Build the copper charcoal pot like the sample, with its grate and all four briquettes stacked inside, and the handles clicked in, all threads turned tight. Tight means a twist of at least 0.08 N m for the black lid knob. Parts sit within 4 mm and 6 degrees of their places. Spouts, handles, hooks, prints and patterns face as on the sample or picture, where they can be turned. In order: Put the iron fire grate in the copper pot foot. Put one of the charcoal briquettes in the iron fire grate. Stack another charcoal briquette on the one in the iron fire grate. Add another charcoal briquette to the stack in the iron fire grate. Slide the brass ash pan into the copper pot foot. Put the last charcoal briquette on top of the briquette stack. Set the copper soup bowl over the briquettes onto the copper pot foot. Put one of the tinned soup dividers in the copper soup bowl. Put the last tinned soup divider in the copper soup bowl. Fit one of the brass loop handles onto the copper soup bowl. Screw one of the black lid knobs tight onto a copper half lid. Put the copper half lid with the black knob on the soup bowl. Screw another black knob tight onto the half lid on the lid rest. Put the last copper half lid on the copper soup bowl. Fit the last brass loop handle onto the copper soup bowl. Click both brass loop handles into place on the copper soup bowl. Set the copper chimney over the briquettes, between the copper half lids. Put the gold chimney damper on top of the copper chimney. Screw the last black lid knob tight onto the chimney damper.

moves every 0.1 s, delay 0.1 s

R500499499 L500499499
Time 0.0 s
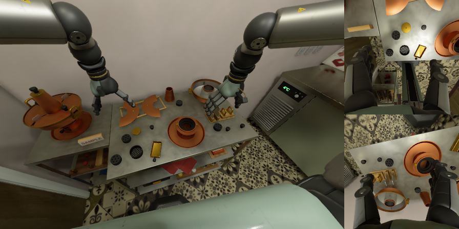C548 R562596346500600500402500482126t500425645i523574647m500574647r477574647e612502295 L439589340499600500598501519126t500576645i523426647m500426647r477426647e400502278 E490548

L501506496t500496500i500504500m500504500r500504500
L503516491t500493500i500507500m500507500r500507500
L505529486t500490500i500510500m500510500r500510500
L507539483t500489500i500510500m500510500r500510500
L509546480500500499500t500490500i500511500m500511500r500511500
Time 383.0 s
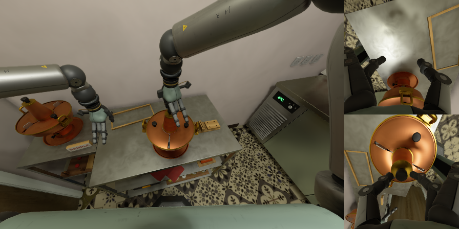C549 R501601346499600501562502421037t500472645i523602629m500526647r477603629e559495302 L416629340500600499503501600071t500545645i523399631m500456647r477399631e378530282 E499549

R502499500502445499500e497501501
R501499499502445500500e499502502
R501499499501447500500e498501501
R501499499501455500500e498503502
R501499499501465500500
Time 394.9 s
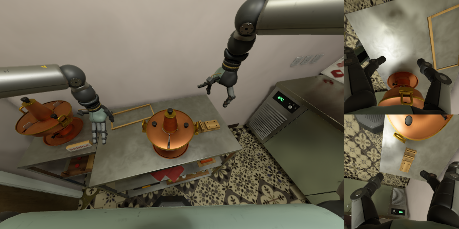C549 R555589355498600501444498583084t500448645i523601631m500550647r477603629e603503296 L415629340500600499503501600071t500545645i523399631m500456647r477399631e378530282 E499549

hold
hold
hold
hold
hold
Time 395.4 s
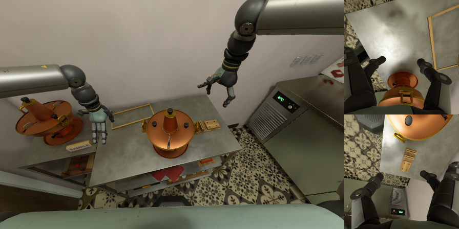C549 R555589355498600501444498583084t500448645i523601631m500550647r477603629e603503296 L415629340500600499503501600071t500545645i523399631m500456647r477399631e378530282 E499549

done
